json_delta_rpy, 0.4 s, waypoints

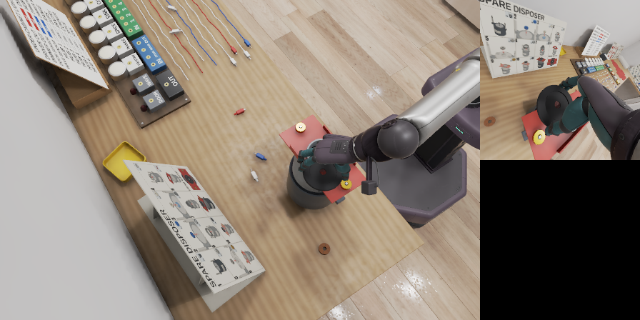R 681 26 287, 1 0 -100, 64 -77 0, 93, tips 15 -6 124, 24 101 125, 6 102 125, -10 43 56, -22 42 51. Base. Camera 1023 260 1207, -18 -37 -91, -85 53 -5

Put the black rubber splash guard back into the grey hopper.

{"arm": {"position": {"x": -45.3, "y": -53.7, "z": -9.3}, "rotation": {"roll": -0.3, "pitch": 0.3, "yaw": -6.3}, "grip": 0.81, "thumb": {"thumb_x": 0.8, "thumb_y": 21.6, "thumb_z": 1.9}, "index": {"index_x": -1.0, "index_y": -11.3, "index_z": 2.0}, "middle": {"middle_x": 0.2, "middle_y": -9.7, "middle_z": 0.3}, "ring": {"ring_x": 0.2, "ring_y": -0.6, "ring_z": 0.2}, "little": {"little_x": 0.7, "little_y": -0.8, "little_z": 0.4}}}
